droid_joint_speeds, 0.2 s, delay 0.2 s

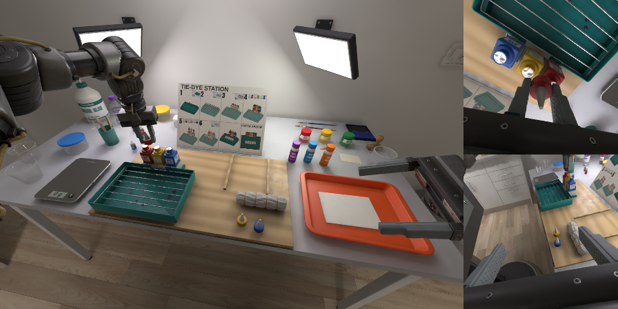R joints 44 74 -10 141 -51 33 -86, 355 -219 301, 13 90 -42, 99 -13 3, 110. L joints 115 28 -127 63 -76 30 137, 643 376 168, 3 0 -100, -26 96 -1, 30. Torso joints 606. Camera 134 9 560, 76 8 -65, 11 -99 0

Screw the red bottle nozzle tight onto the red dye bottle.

[-0.01, 0.01, 0.00, -0.01, 0.00, 0.00, -0.01, 0.00, -0.01, -0.03, -0.04, -0.07, -0.01, 0.04, -0.03, 0.87, 0.000]
